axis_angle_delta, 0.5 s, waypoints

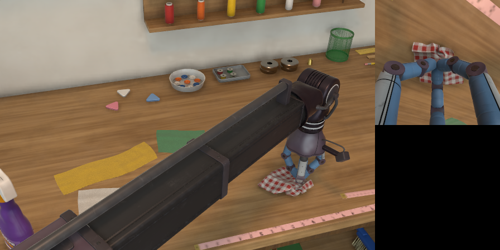R 881 -218 848, 0 -1 -100, -70 72 0, 1, tips 0 -11 142, 7 3 141, -6 3 141. Camera 84 -362 1580, 69 39 -60, 49 -87 0

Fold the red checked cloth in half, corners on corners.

position: 0.0 0.0 -3.4; rotation: -0.57 0.82 0.05 0.1; gripper: 2.2; thumb: 0.0 -0.8 0.4; index: 1.0 0.6 0.5; middle: -1.0 0.7 0.5
